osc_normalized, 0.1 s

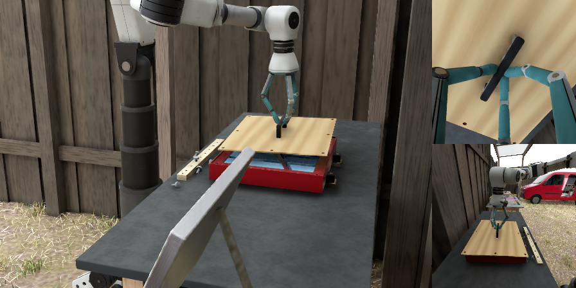R 567 -142 136, 4 3 -100, 100 8 5, 6, tips 0 -17 198, 5 3 197, -5 3 197. Base. Camera 890 -1595 521, -33 90 -30, 94 35 0

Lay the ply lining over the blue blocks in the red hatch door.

[0.001, -0.035, -0.013, 0.000, 0.000, 0.000, 0.69, 0.000, 0.000, 0.000, 0.000, 0.000, 0.000, 0.000, 0.000, 0.000, 0.000, 0.000, 0.000]
